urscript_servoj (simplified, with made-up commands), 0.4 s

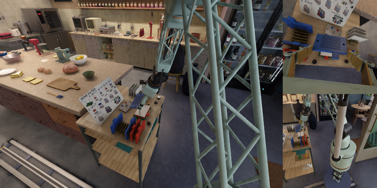R joints 9 32 126 99 13 21, 767 -34 1053, 42 17 -89, 75 -61 24, 150. Torso joints 222. Base. Head -16 37. Camera 64 185 1666, 77 -23 -60, -28 -96 0
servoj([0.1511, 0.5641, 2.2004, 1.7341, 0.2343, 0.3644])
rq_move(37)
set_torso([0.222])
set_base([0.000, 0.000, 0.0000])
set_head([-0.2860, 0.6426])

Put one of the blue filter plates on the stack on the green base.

servoj([0.3402, 0.6577, 2.1269, 1.5649, 0.5868, 0.4565])
rq_move(45)
set_base([0.000, 0.000, -0.0001])
set_head([-0.2839, 0.6435])
